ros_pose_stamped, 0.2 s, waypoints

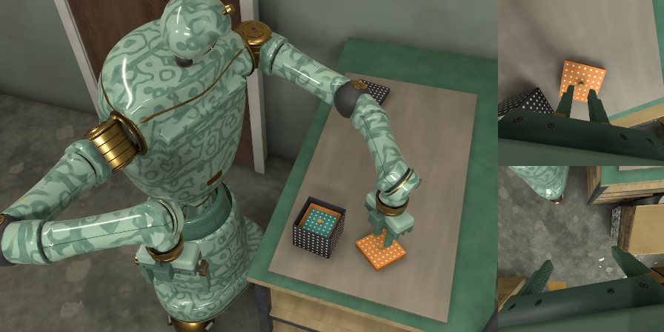R 418 -340 190, 0 1 -100, 87 50 1, 110. L 645 89 71, 0 -1 -100, 94 -33 0, 26. Camera 927 -596 1121, -48 46 -74, 74 67 -7
right_pose: {position: {x: 0.4182, y: -0.3396, z: 0.1902}, orientation: {x: -0.500, y: -0.866, z: -0.003, w: 0.000}}
right_gripper: {position: 0.1100}
left_pose: {position: {x: 0.6450, y: 0.0893, z: 0.0713}, orientation: {x: 0.815, y: 0.579, z: -0.003, w: 0.002}}
left_gripper: {position: 0.0264}

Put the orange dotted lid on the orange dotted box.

left_pose: {position: {x: 0.6447, y: 0.0889, z: 0.0525}, orientation: {x: 0.816, y: 0.577, z: -0.004, w: 0.002}}
